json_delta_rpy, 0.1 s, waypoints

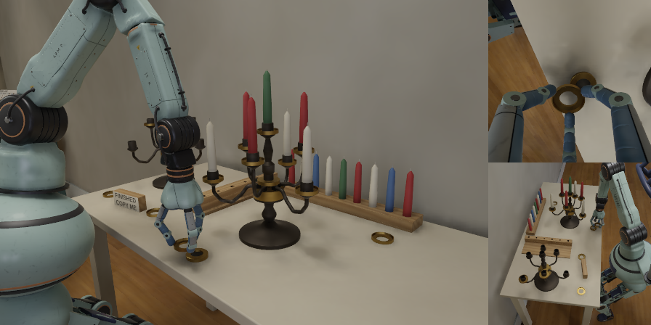R 54 -380 773, -1 0 -100, 47 -88 -1, 49, tips 0 -32 146, 25 15 146, -31 18 146. Base. Camera -542 -919 1172, 82 51 -26, 52 -85 -3

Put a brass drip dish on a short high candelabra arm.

{"arm": {"position": {"x": 10.5, "y": 32.9, "z": 2.0}, "rotation": {"roll": -0.2, "pitch": 0.2, "yaw": 0.1}, "grip": 0.24, "thumb": {"thumb_x": 0.0, "thumb_y": 6.6, "thumb_z": -1.8}, "index": {"index_x": -8.1, "index_y": -4.4, "index_z": -3.0}, "middle": {"middle_x": 8.6, "middle_y": -5.4, "middle_z": -2.7}}, "base": {"forward": -0.2, "left": 0.1, "turn_left": 0.0}}
